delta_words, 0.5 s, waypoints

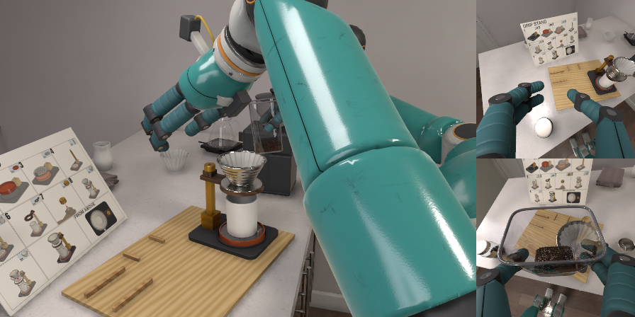R 64 246 864, -69 72 -7, 5 14 99, 80, tips 0 -51 145, 12 47 146, -12 46 147. L -81 154 514, -53 67 51, 71 2 71, 35, tips 0 27 145, 12 -26 147, -12 -26 146. Base. Camera 579, 0 35 94, 100 1 0

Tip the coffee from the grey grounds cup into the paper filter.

R right 8 down 33 near 69 tipnear 15 cw 11 tipright 12 close 15t500525498i500479498m500481498 L right 0 open 1t500500500i500499500m500500500 B500500500
